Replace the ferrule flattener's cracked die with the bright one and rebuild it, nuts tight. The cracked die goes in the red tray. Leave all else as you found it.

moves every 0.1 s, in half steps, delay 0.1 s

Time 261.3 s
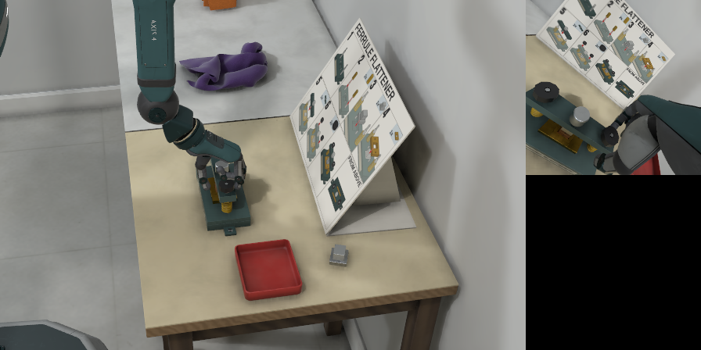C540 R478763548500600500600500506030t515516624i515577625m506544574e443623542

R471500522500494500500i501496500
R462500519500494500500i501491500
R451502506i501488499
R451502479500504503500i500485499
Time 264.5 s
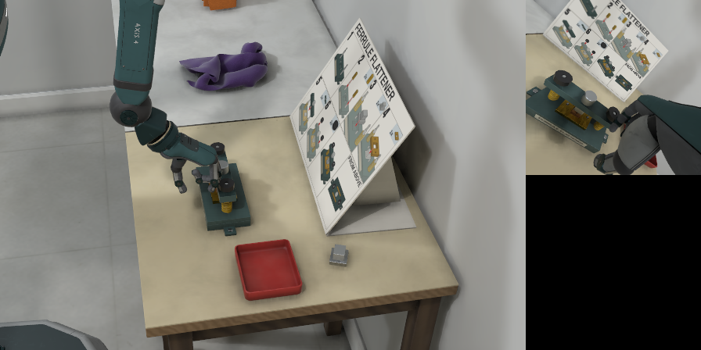C540 R467763544500600500600499503027t515516624i516572625m506544574e443622540

R547498503500498500500
R532498525499494499500
R514500538500490500500i500501500
R495500543500490500500
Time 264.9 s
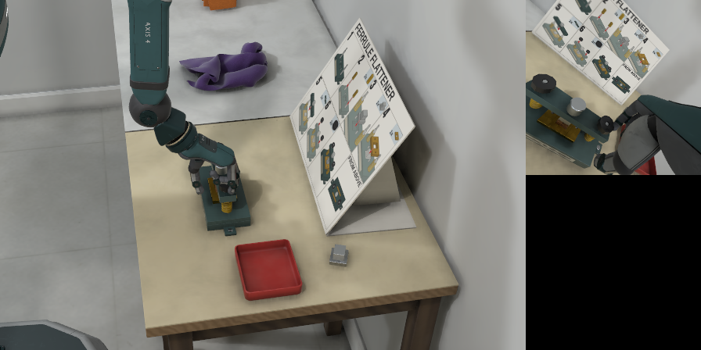C540 R475763545500600500600500504031t515516624i513580626m506544574e443622540

R477500542500490500500i502496500
R460500525i503492500
R449500507i502488500
R450502480500504500500i501485499
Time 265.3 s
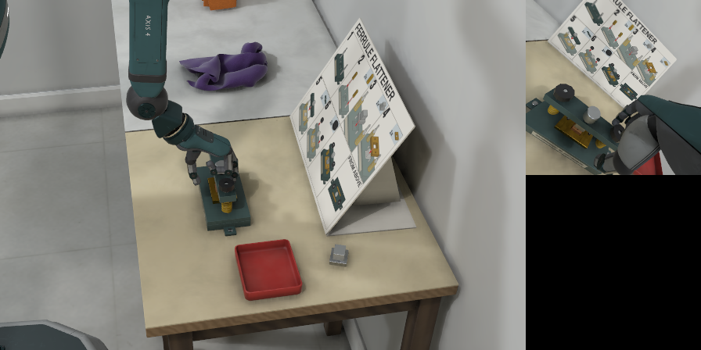C540 R472762552501600500600499509035t515516624i517588626m506544574e443622545

R461502457500510500500i499483499
R494502445501514501500i498490498
R524500454500512503500i498501500
R545500479i498506501
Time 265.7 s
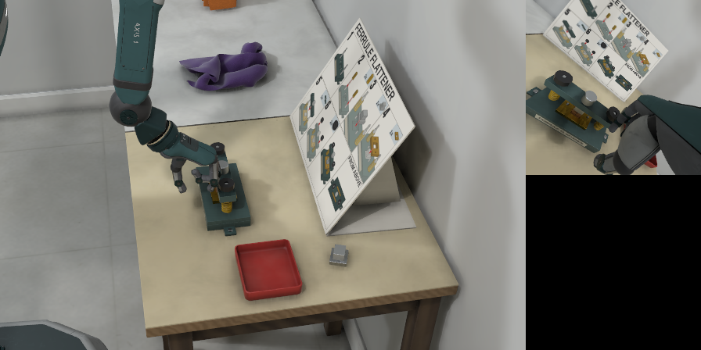C540 R467763544500600500600500502026t515516624i516570624m506544574e443622541

R548500504500498500500i499506501
R532500525500494500500
R514498538500490500500
R495498543500490500500i502500500
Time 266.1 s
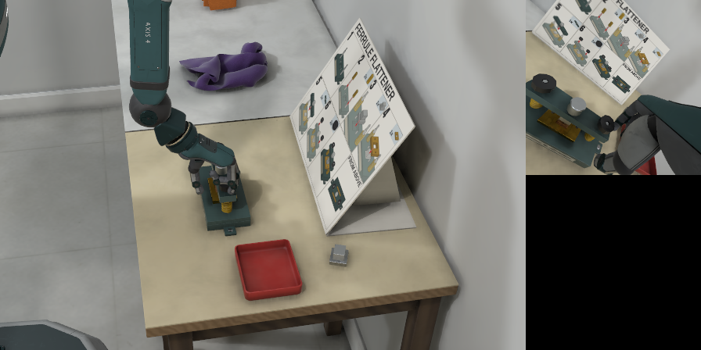C540 R475763545500600500600500503031t515516624i513579625m506544574e443622540

R477500542500490500500
R460500528500492500500i503492500
R449500507500496500500i502488500
R450502477500504500500i500486500
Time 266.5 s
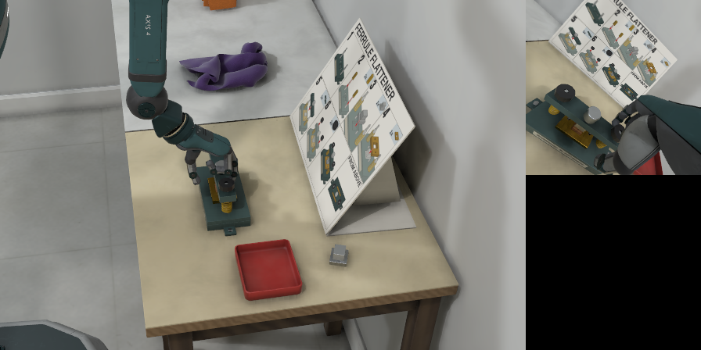C540 R471762552500600500600500510034t515516624i517586626m506544574e443622545

R463502457500510500500i499488499
R496500449501514501500i498495499
R526500455501512501500i499502500
R545500479i499505500
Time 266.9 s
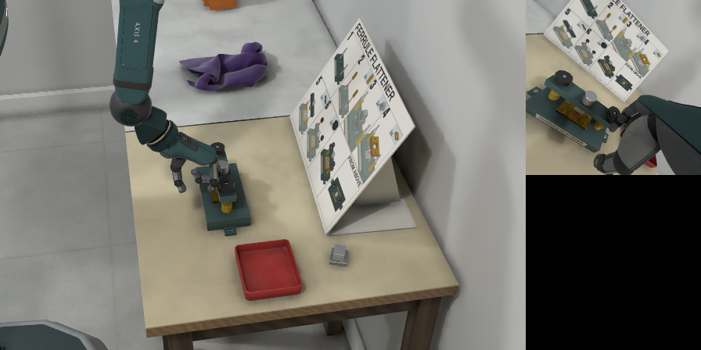C540 R467763544500600500600500502027t515516624i516572625m506544574e443622540

R548500504500498500500
R533498526500494500500i500502500
R515498536500492500500
R504498528500492500500i501500501
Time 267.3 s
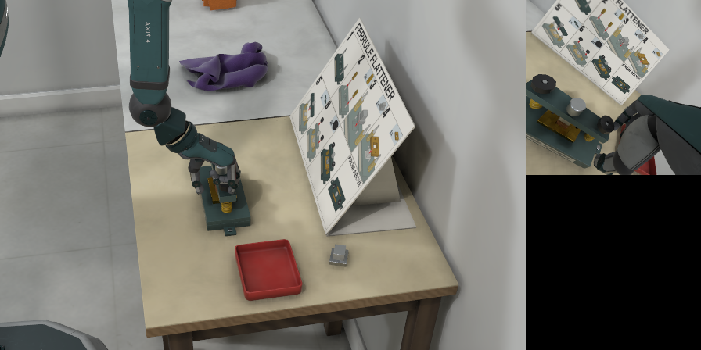C540 R475762545500600500600500503031t515516624i513580625m506544574e443622540

R496500516i502496501
R494500506500498500500i502494500
R494502503i502492500
Ri502491499
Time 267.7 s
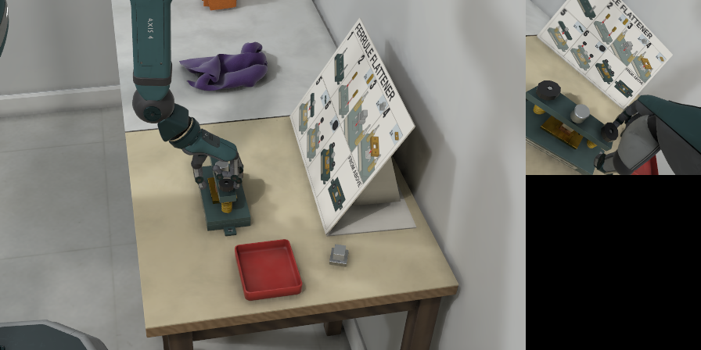C540 R476762547500600500600500506032t515516624i514583626m506544574e443621542

Ri502490499
Ri502490499
Ri502489499
Ri502489499
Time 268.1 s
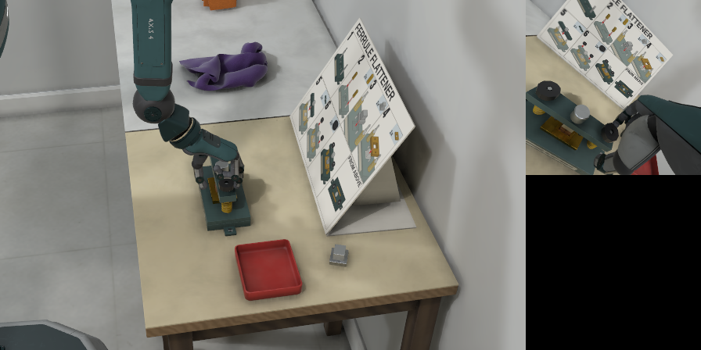C540 R476762548501600500600499506032t515516624i515581625m506544574e443622542

R489500509i502488499
R481500520500494500500i502487499
R467502526499492501500i502486499
R451502517
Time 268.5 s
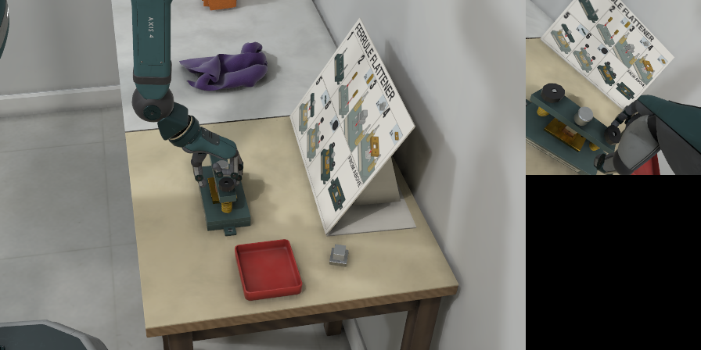C540 R475762550501600500600499508032t515516624i516582626m506544574e443622543

R446502496501500501500i500484498
R454500470501508501500i500487498
R476500455500512500500i499502500
R506500453500512500500i498509501
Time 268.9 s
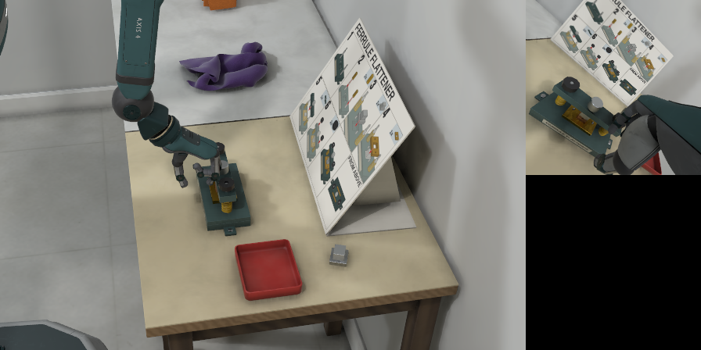C540 R466762548500600500600500506024t515516624i517566624m506544574e443622544

R532500464500510500500i498510501
R548500487500504500500i499506501
R546500510499496501500
R529500530499492501500
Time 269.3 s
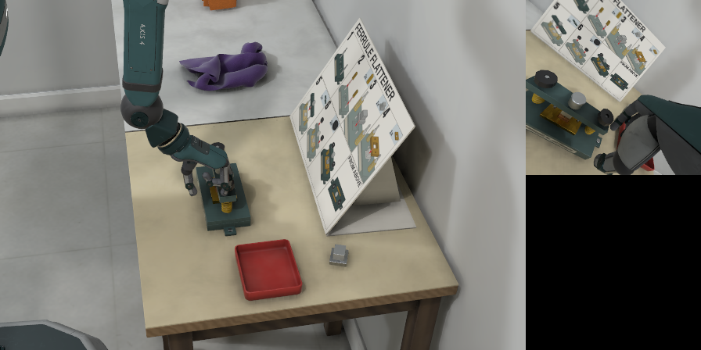C540 R473763543500600500600500501029t515516624i515577625m506544574e443622538

R508498541500490500500
R490500543500490500500
R471500536500490500500i502494500
R455500521i502490500
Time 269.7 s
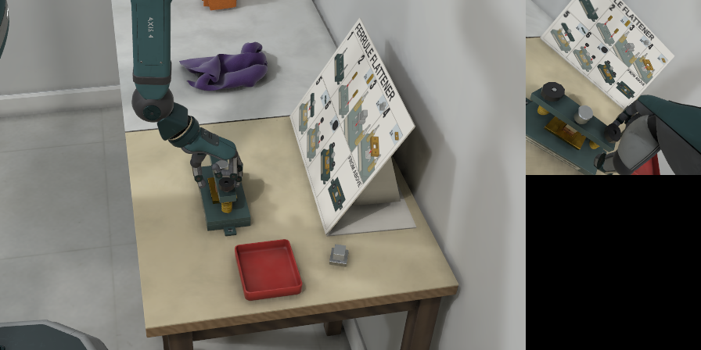C540 R475762550500600500600500508034t515516624i514586626m506544574e443621543

R449500499500500500500i502487499
R451502470501506501500i500484499
R469500451501512501500i499486499
R504500446500514500500i498497500
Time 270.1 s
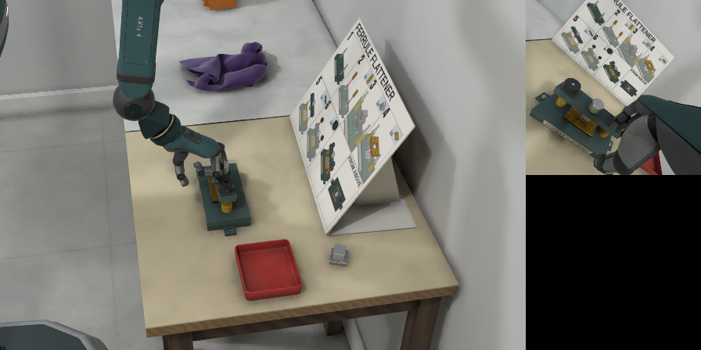C540 R466762548500600500600500507028t515516624i517574625m506544574e443622544

R533500462500510500500i499504500
R548500487i499506500
R546500510500498500500
R528500529500492500500
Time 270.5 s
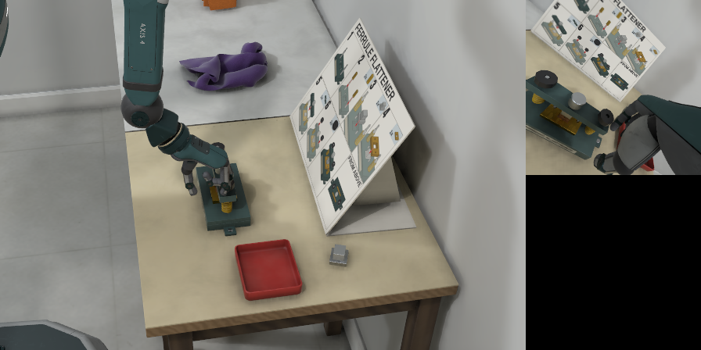C540 R473762543500600500600500501029t515516624i515576625m506544574e443621538

R507500539500490500500
R490498543500488500500i501499501
R473500538500490500500i502494501
R457500522i502490500
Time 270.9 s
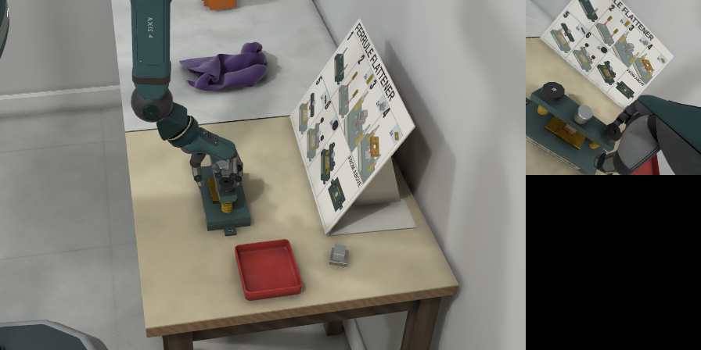C540 R475762550501600500600499508034t515516624i513587625m506544574e443621543

R449502499i502486500
R450502472500506503500i500483499
R469500451500512503500i499485499
R506500448500514500500i499497499
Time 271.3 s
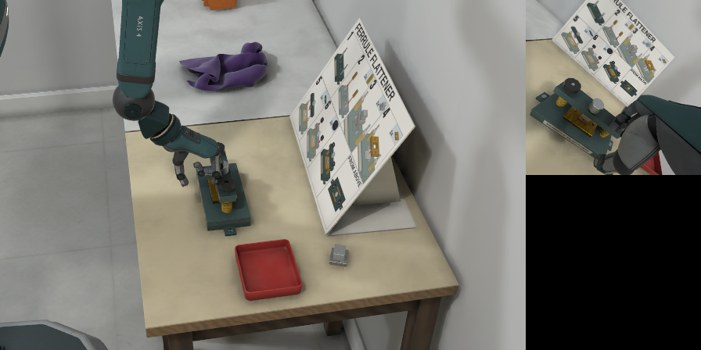C540 R466762548500600500600500507028t515516624i516573625m506544574e443621544

R533500462500510500500i499504500
R548500487i499506500
R546500510500498500500
R528500529500492500500
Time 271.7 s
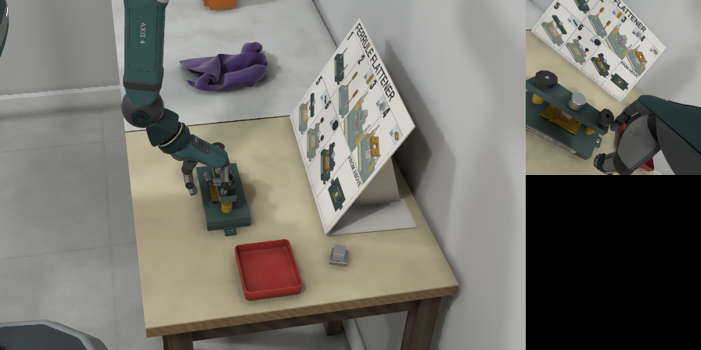C540 R473762543500600500600500501029t515516624i515576625m506544574e443621538

R507500539500490500500
R488500541500490500500
R471500533500490500500i501494500
R455500518i501491500
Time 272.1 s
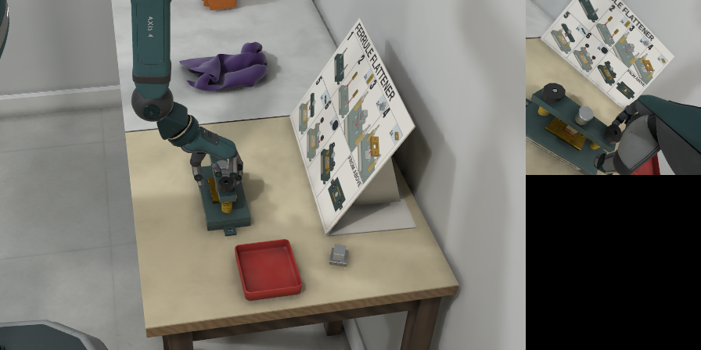C540 R475762550500600500600500508033t515516624i515585625m506544574e443621543

R449500496500500500500i500488500
R455502469500506500500i499488500
R478500454500512500500i499495500
R506500453501514501500i499502500
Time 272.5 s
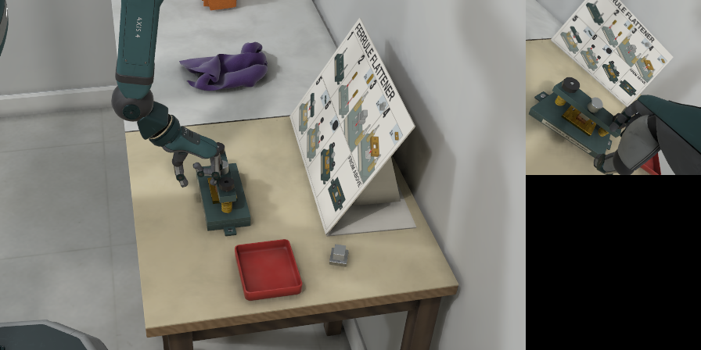C540 R466762548501600500600499507028t515516624i516573625m506544574e443621544

R532500464500510500500i499504500
R548500487
R546500510499496501500i500502500
R528500529499492501500
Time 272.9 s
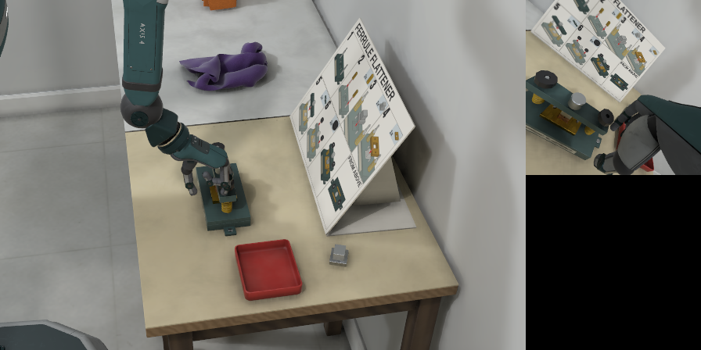C540 R473762543500600500600500501029t515516624i515576625m506544574e443621538

R508500541500490500500
R493500545500490500500
R494500533500492500500i502494500
R516502501500500500500i501492500
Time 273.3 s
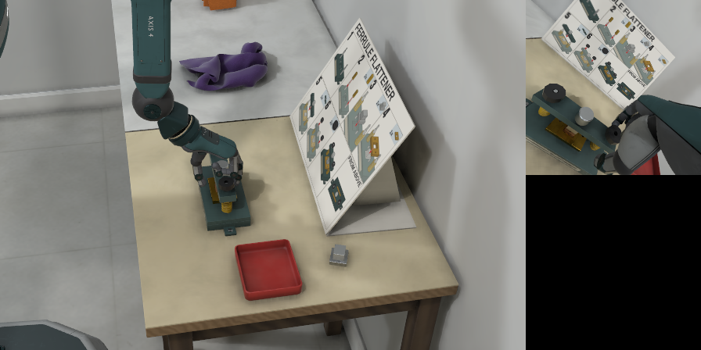C540 R475762551500600500600500508032t515516624i515583625m506544574e443621543

R533502479500506500500i501493500
R524502484
R507500496i499500500
Ri499502500
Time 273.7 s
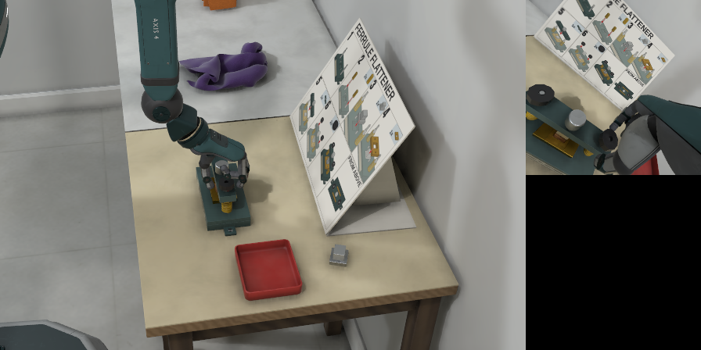C540 R480763548500600500600500506028t515516624i516575625m506544574e443622542

hold
Rt500505500i500495500
hold
Rt500505500i500495500
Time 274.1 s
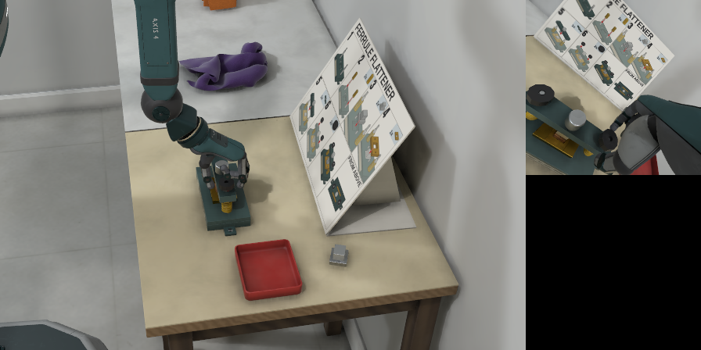C540 R480762548500600500600500506026t515518624i515574626m506544574e443622542

Rt500504500i500494500
Rt500504500
Rt500504500i500497500
Rt500504500i500500499
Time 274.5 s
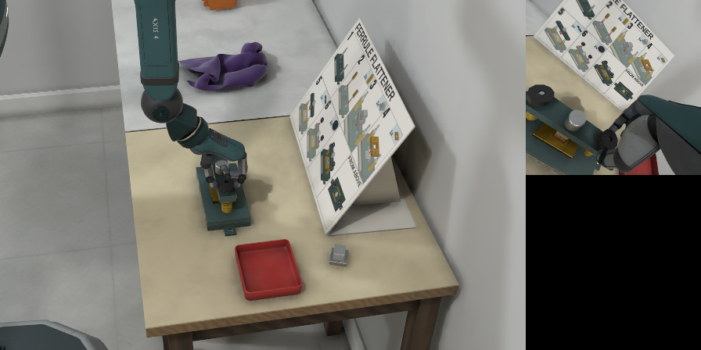C540 R480762548500600500600500506018t515523624i515569626m506544574e443622542

Rt500504500
Rt500502499i500495499
Rt500508498i501488498m500500498
Rt501514496i502481495m500500497
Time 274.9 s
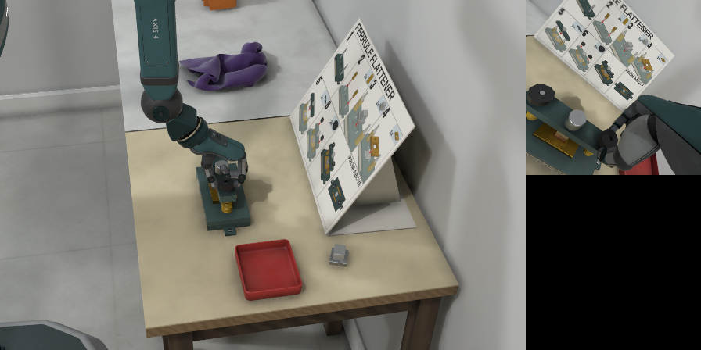C540 R480762548500600500600500506016t515526624i515569625m506544574e443622542

Rt502517495i503480494m500500497
Rm500500497
Rm500500497
Rt501516496m500500497
